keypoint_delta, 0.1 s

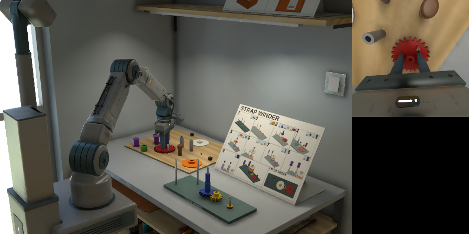R -59 762 1955, 0 100 0, -40 0 -91, 34. Base. Camera 793, 0 30 95, 100 1 0

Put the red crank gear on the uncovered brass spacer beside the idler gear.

R500500499499499496503499505 B500500500
